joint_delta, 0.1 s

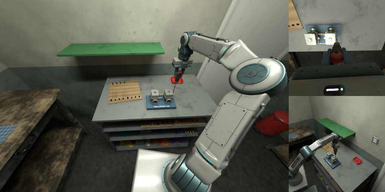R joints 39 36 65 78 -32 86 -171, 595 4 292, 0 0 -100, 26 -97 0, 31. Torso joints 509. Camera 3 161 672, 69 9 -72, 13 -99 0

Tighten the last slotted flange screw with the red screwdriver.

R502498500504503505501492
